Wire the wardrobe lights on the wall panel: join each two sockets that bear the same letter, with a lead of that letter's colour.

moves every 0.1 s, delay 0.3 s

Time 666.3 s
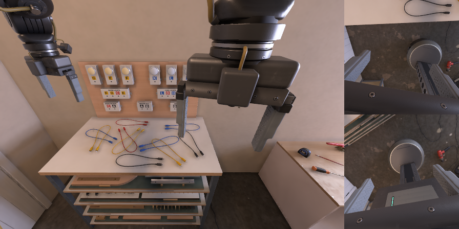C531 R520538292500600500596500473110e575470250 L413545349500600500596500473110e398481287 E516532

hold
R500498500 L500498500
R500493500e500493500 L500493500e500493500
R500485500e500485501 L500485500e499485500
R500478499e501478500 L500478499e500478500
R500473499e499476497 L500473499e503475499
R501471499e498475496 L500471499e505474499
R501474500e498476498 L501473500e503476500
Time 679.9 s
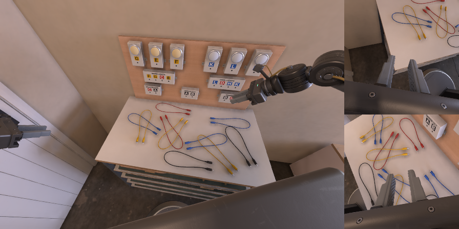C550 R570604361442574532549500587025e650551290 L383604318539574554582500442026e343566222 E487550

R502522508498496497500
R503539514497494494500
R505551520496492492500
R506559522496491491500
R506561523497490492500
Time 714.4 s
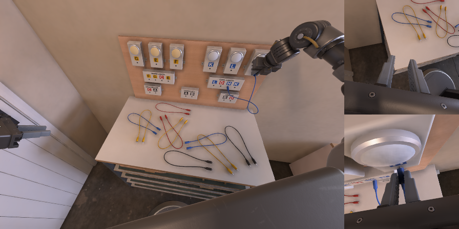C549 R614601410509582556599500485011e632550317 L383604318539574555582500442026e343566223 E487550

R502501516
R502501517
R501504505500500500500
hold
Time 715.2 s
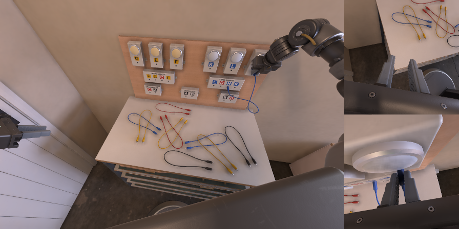C550 R615601411509583554599499485011e631550318 L383604318539574555582500442026e343566222 E487550

R500504502 L501501503
R500504498
R500504496
hold
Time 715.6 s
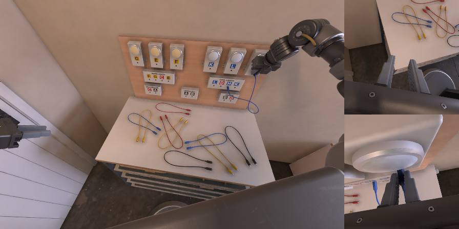C549 R615601411509583555599499485011e631550319 L383604318539574555582500442026e343566222 E487550

hold
hold
L500499500
R500500500500500500500
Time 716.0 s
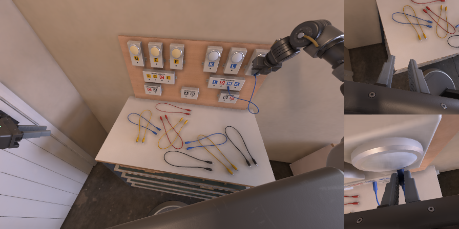C550 R615601410509582556599499485011e632550316 L383604318539574554582500442026e343566222 E487550

hold
hold
hold
R501500499500500500514
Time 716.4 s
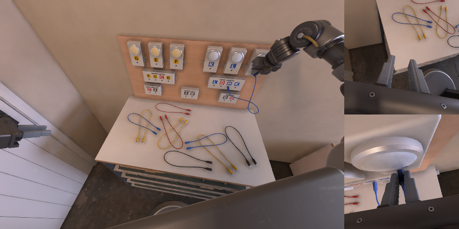C550 R615601410509582556599499485011e632550316 L383604318539574555582500442026e343566222 E487550

hold
hold
hold
hold
R498494494499500500500 L500500499
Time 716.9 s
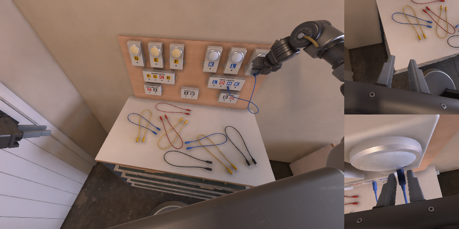C550 R615601410509582556599499485026e632550316 L383604318539574554582500442026e343566222 E487550

R496487486498499500500
R493480470499492500500
R490477453499481500500e529489463
R484485440499472500500e536494452
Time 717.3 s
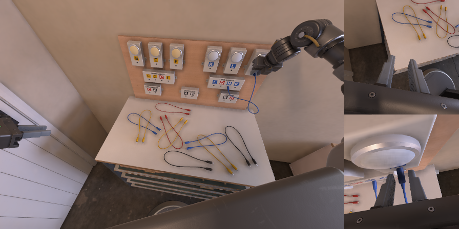C550 R614600409509583555599499485025e632550316 L383604318539574554582500442026e343566222 E487550

R477497437499466501500e533499450 L501499499
R466517446498466500500
R457533460497470500500
R451544468497473499500
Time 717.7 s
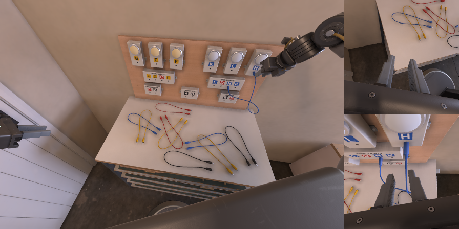C550 R610593391495583555599499511025e642547305 L383604318539574554582500442026e343566222 E487550

R451547470497474500500
R452547469498474500500
R453546469498474500500
R453546471499474500500
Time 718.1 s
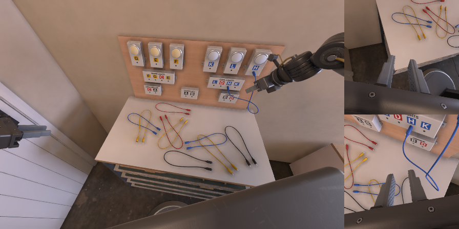C550 R593605375475585547587499549025e647550294 L383604318539574554582500442026e343566222 E487550

R452547473499474500500
R451548476500474501500
R450549478501473502500
R452548481502473504500
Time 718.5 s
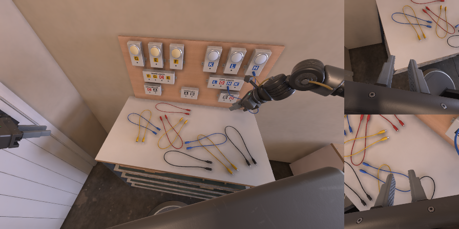C550 R575623363462586534565500576025e646555298 L383604318539574555582500442026e343566222 E487550

R453548483502473505500
R452549485501472505500
R451550486501472506500
R452548489501473507500e461531529
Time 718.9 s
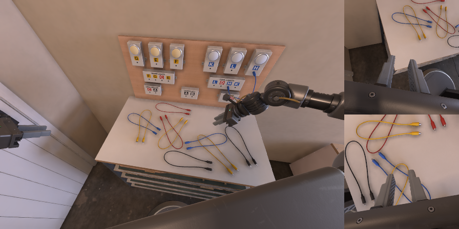C550 R556642355449584519534500594025e640564305 L383604318539574554582500442026e343566222 E487550

R455547489500474507500
R463538491500478505500
R475527492500485503500
R486514495500492502500
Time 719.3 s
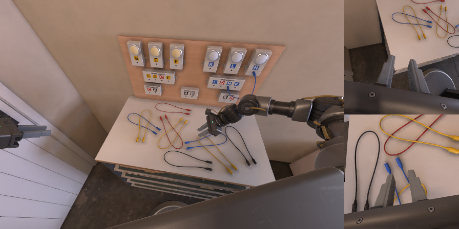C550 R537662349439579498497500600025e627577316 L383604318539574554582500442026e343566222 E487550

R495506498
hold
R501500500500500500500
hold
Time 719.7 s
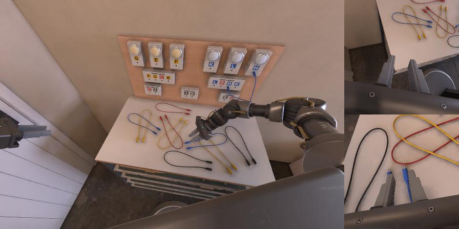C550 R528672347437576486478500598025e614585323 L383604318539574554582500442026e343566222 E487550

hold
hold
R496507501
R492515502500500501500
R491524501
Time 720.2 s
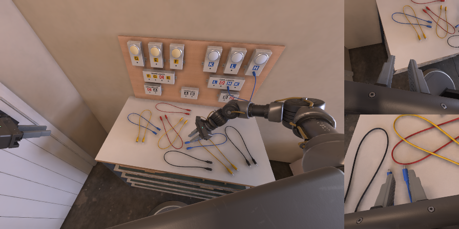C550 R528672347437576485478500598025e614585323 L383604318539574554582500442026e343566222 E487550

R494527501
R498523500
R499515500
R500507500
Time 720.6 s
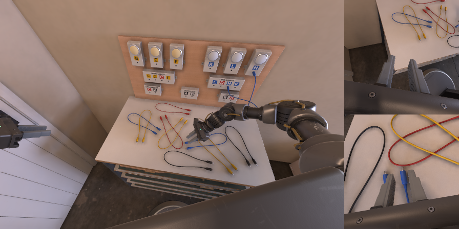C550 R525678347436576485478500597025e610589324 L383604318539574554582500442026e343566222 E487550

R500502500500500500475
hold
hold
hold
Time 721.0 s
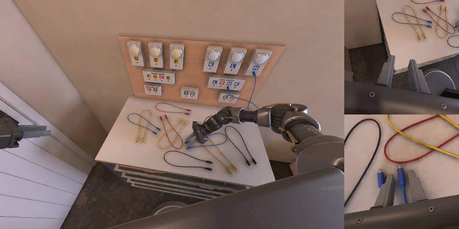C550 R525684348436576485478500598025e607593324 L383604318539574555582500442026e343566222 E487550

hold
hold
R500489500
R501476500
R503456501500503501500
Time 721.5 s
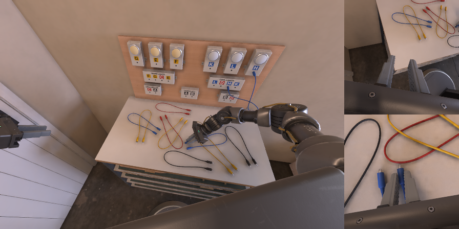C550 R525684348436576485478500597011e607593324 L383604318539574554582500442026e343566222 E487550

R506441501500505501500e529468496
R509432501500508501500e534463492
R511430501500510501500e534463489
R512431501499511501500
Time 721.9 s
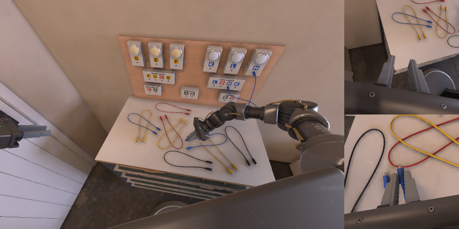C550 R526669348436575488481500598011e614585323 L383604318539574554582500442026e343566222 E487550

R512430502499511502500
R512432501500510502500
R512431501500510502500
R512431501500510501500
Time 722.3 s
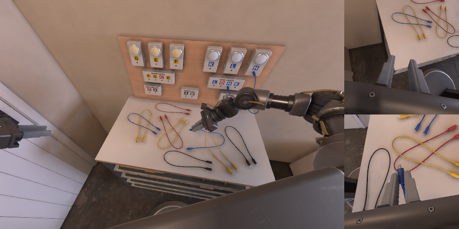C550 R530645348434575496494500600011e624574320 L383604318539574554582500442026e343566222 E487550

R512432502500510501500e517468486
R511431502500510501500e514468487
R511431502499510501500e511470490
R510431502500509501500e508471491
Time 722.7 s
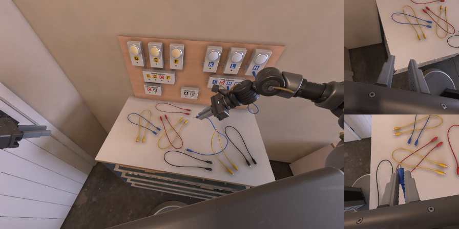C550 R534618349433574506508499600011e634563314 L383604318539574555582500442026e343566222 E487550

R510431502500509501500
R510430501500509501500
R510430501500509501500
R510431501500508501500
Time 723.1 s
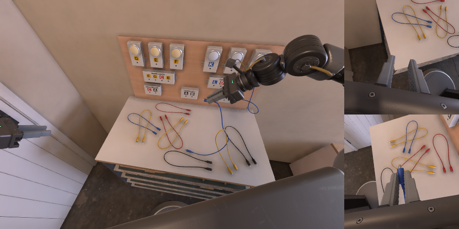C550 R539591350433573515522499598011e638550309 L383604318539574554582500442026e343566222 E487550

R509431502500508501500
R509431502500508501500e491466502
R509431502500508501500e492457496
R509432501500508500500e493450489
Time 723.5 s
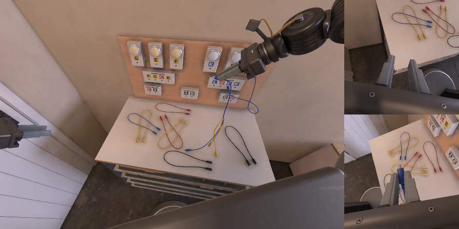C550 R543564350434572524533499594011e639540307 L383604318539574555582500442026e343566222 E487550

R509435501500508500500e493449484
R507449500501507500500e494460484
R505465500e496473488
R503483501500502500500e498486493
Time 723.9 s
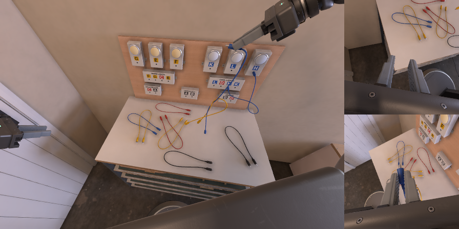C550 R547537351437571531544500590011e636525305 L383604318539574554582500442026e343566222 E487550

hold
hold
R500500500
hold
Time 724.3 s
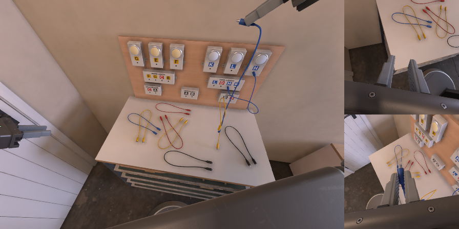C550 R549525351438571534548500588011e634512301 L383604318539574555582500442026e343566222 E487550

hold
hold
R499500500
hold
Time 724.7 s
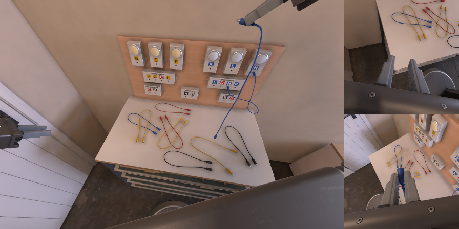C550 R549525351438571534548500588011e634512301 L383604318539574554582500442026e343566222 E487550

hold
hold
hold
hold
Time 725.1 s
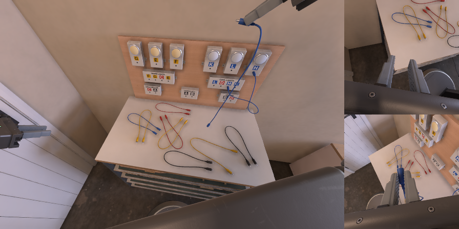C550 R548525351438571534548500588011e634512301 L383604318539574554582500442026e343566222 E487550

hold
hold
hold
hold
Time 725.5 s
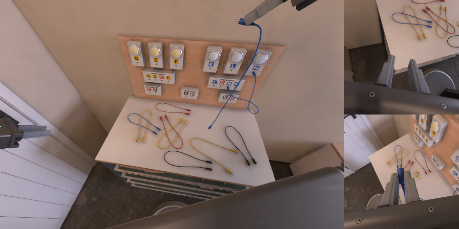C550 R548525351438571534548500588011e634512301 L383604318539574555582500442026e343566222 E487550

hold
R501510502e505505497
R503523504e509511495
R505541508e514522495
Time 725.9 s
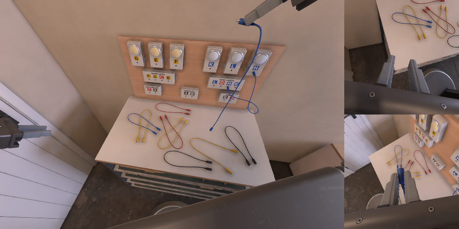C550 R548525351438571534548500588011e634512301 L383604318539574554582500442026e343566222 E487550

R506555511e516530497
R507564512500501501500e516538499
R510566512500503500500
R514565512500506500500
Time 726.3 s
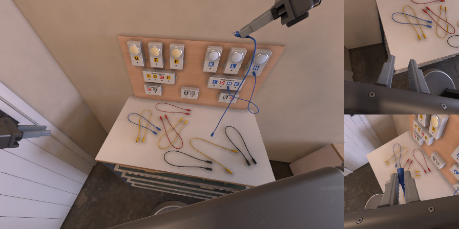C550 R550536353439571534548500588011e637516300 L383604318539574555582500442026e343566222 E487550

R518563512500509499500
R524561512500513499500
R530561512499517499500
R536558513499521499500
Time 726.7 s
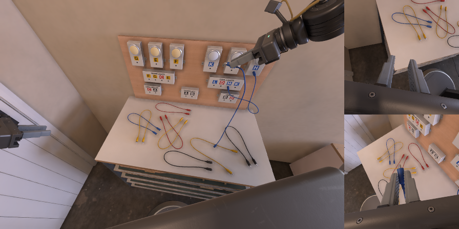C550 R554561358440571537553500585011e643530298 L383604318539574554582500442026e343566222 E487550

R540556512499523498500
R543554512498525498500
R543553512498526498500
R544553516498528499500
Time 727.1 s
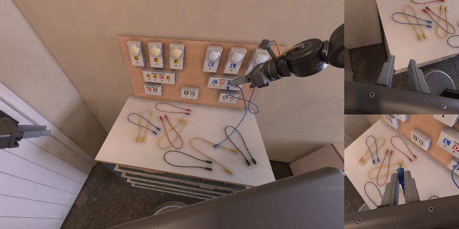C550 R566585363451572549571500570011e648541293 L383604318539574554582500442026e343566222 E487550

R542550522498528499500e497507504
R537541535499528499500e490499521
R529532549499527499500e481497539
R521522560500526499500e471495549
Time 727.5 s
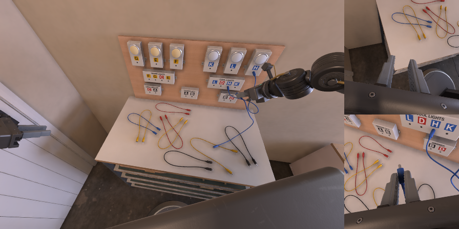C550 R585608370476575562593500536011e650549289 L383604318539574555582500442026e343566222 E487550

R515517564500524500500
R512517563501522500500
R510521555500519500500
R506523534500512500500
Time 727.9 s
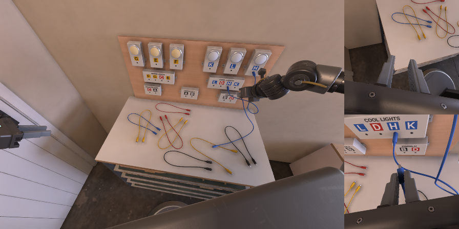C550 R594619387496576565600500506011e644548301 L383604318539574555582500442026e343566222 E487550

R502521515
R499513503
R499504500
hold
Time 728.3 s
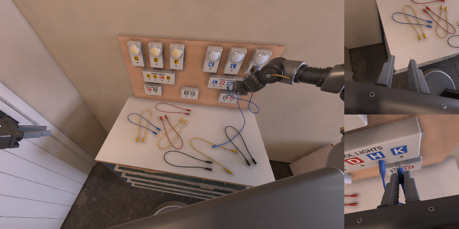C550 R598627405511576564599499484011e631550317 L383604318539574554582500442026e343566221 E487550

L499500500
R498500501
hold
R500500500 L501500500
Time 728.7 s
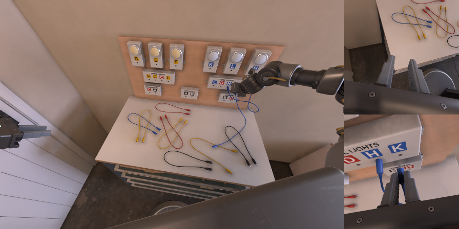C550 R597630406510576565599500484011e630552319 L383604318539574555582500442026e343566222 E487550

R502499500501500500500
R504499502
R504499504501499500500
R504499505501499500500e500497500
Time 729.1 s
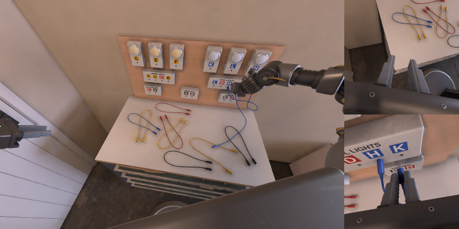C550 R597630406510576565599500484011e630552319 L383604318539574554582500442026e343566222 E487550

R502499505
R502499505501500500500
R501499506
R501499506
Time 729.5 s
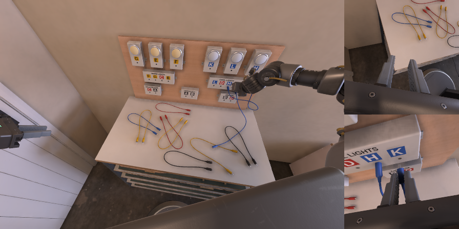C550 R599629407510575566599500485011e630551318 L383604318539574554582500442026e343566222 E487550

R501499506
R501500506
R501500506
R500499507
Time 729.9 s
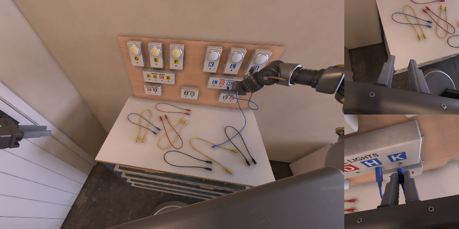C550 R599629409510574566599500485011e629551319 L383604318539574555582500442026e343566222 E487550

R500499509 L499500500
R500500511
R499500512
R500500513
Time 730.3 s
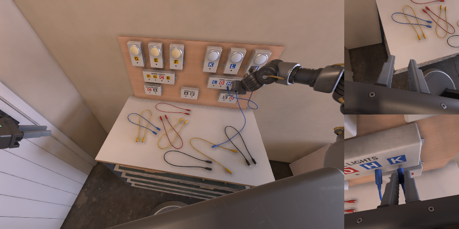C549 R599629411510575565599500485011e628552321 L383604318539574555582500442026e343566223 E487550

R500500515
R500500517
R500500517
R500503503500500500500
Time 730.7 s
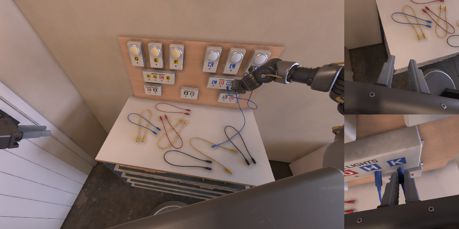C549 R600629413510576565599500485011e627552323 L382604318539574555582500442026e343566223 E487550

hold
R500503503
hold
hold
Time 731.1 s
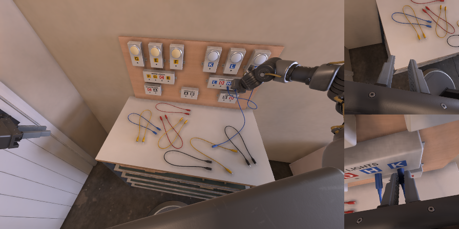C549 R600629413511576564599499485011e626552323 L382604318539574555582500442026e343566223 E487550

R500503504
R500503503 L501500503
R500503500
R499502497
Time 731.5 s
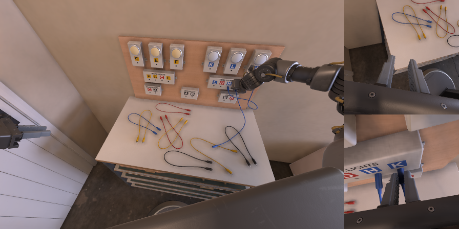C549 R600629413511576564599499485011e627552322 L382604318539574555582500442026e343566222 E487550

R499502496
hold
R499502495
hold
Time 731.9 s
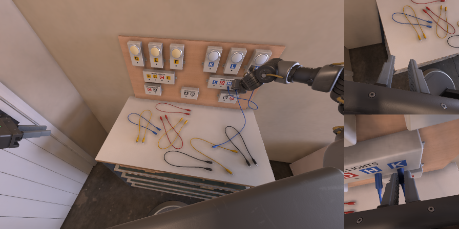C550 R600629412511575565599499485011e627552320 L383604318539574554582500442026e343566222 E487550

hold
R500499499500500500500
hold
hold
hold
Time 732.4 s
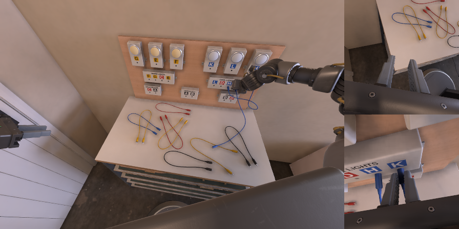C550 R600629412511575565599500485011e628552320 L383604318539574554582500442026e343566222 E487550

R500500500
L500500499
hold
hold
R500500499500500500514
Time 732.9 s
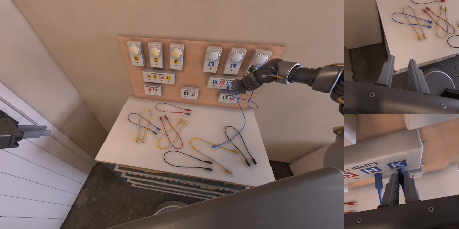C550 R600629412510575565599500485011e628552320 L383604318539574554582500442026e343566222 E487550

hold
hold
hold
hold
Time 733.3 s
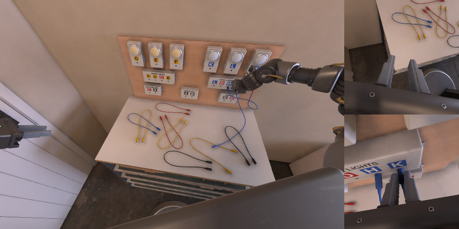C550 R600629412510575565599500485011e628552320 L383604318539574554582500442026e343566222 E487550

hold
R500499500
R499494492499500500500
R497487482498498500500
R493481466499491500500
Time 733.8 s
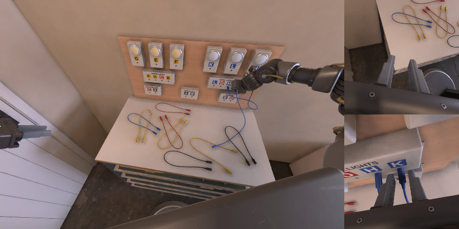C550 R600629412510575565599500485025e628552320 L383604318539574555582500442026e343566222 E487550

R489478453500481500500
R486483442500472499500
R482489439499465498500
R477503440499462496500
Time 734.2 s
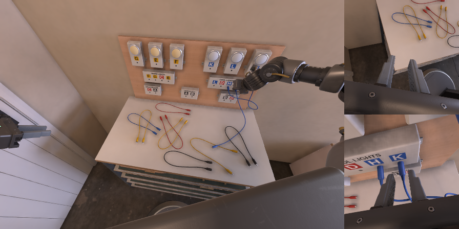C550 R599625405508576565599499489025e632550316 L383604318539574554582500442026e343566221 E487550

R471515443499461493500
R468524444500461492500
R467526444501460492500
R469525443502460495500
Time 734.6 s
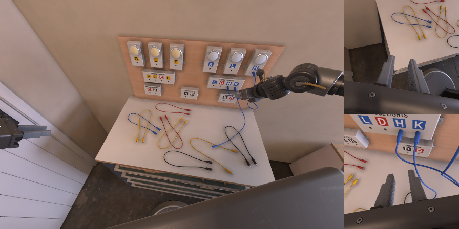C550 R592621383483576562595496531025e646551298 L383604318539574555582500442026e343566222 E487550

R470524442502460498500
R474530449499460501500
R478540459495459503500e493504518 L500500500
R484551473493460501500
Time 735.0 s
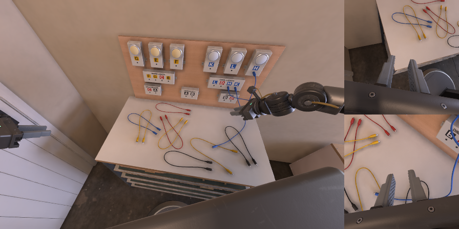C550 R580630361462579548566487574025e651554288 L383604318539574554582500442026e343566222 E487550

R489558485493462499500
R493563490493463496500
R496560494495466496500
R498548495497474496500
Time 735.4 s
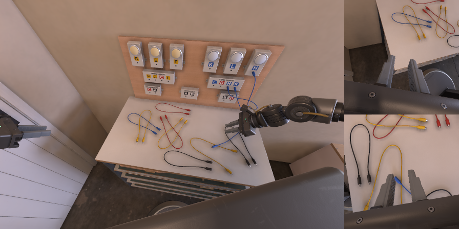C550 R571647344441579514512492599025e645557299 L383604318539574555582500442026e343566222 E487550

R498533496498482497500
R499516498499491498500
R500506499
hold
